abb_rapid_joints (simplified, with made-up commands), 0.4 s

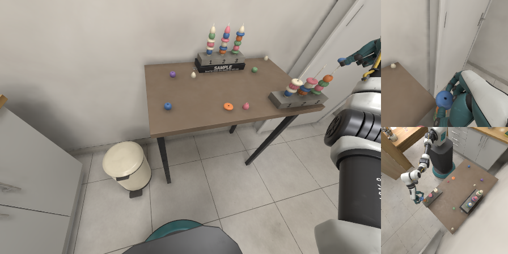R joints 90 52 49 21 -84 36, 571 -725 179, 43 19 -88, 40 -92 0, 21, tips 17 21 107, 17 71 107, 6 45 63, -10 42 56, -22 41 51. Torso joints 138. Base. Head -14 37. Camera 207 -27 409, 59 -19 -79, -24 -97 6
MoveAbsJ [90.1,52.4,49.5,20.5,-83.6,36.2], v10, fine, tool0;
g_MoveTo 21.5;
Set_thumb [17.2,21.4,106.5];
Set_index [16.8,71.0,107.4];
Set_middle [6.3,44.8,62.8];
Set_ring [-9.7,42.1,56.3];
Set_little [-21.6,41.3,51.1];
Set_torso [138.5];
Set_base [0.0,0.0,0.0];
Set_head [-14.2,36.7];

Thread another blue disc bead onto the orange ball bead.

MoveAbsJ [79.4,55.2,55.0,27.4,-80.9,40.6], v150, fine, tool0;
g_MoveTo 6.3;
Set_thumb [16.8,26.9,104.9];
Set_index [17.7,64.5,105.4];
Set_ring [-9.8,41.9,56.5];
Set_little [-20.9,40.4,51.7];
